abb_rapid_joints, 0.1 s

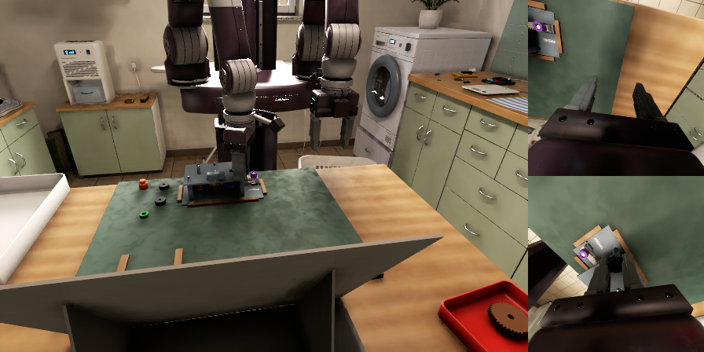R joints -20 19 36 103 0 22 132, 373 -74 84, -1 0 -100, 93 -37 -1, 24. L joints -9 13 26 112 0 29 9, 380 137 148, 0 0 -100, 0 100 0, 65. Torso joints 792. Base. Camera 1026 -135 444, -86 15 -49, 17 99 1
T_ROB_R: MoveAbsJ [-20.1,19.2,36.1,103.4,0.3,21.5,131.7], vmax, fine, tool0;
T_ROB_R: g_MoveTo 24.4;
T_ROB_L: MoveAbsJ [-9.2,13.2,25.6,112.5,0.4,28.8,8.7], vmax, fine, tool0;
T_ROB_L: g_MoveTo 64.5;
Set_torso [792.3];
Set_base [0.0,0.0,0.0];

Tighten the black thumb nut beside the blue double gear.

T_ROB_R: MoveAbsJ [-20.2,18.8,36.3,103.8,-0.6,20.7,160.1], vmax, fine, tool0;
T_ROB_R: g_MoveTo 18.5;
Set_base [0.1,0.0,0.0];
